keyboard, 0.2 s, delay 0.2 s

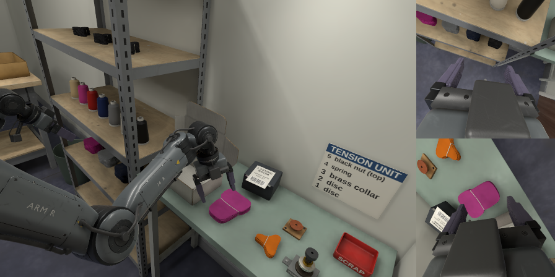R 76 534 569, 31 95 -9, -91 27 -32, 93. L -509 483 780, 35 78 52, 83 -1 -55, 94. Base. Camera 1440, 4 51 86, 100 -9 0

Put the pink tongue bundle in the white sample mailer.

R> d3 f1 s2 i2 e12 j3
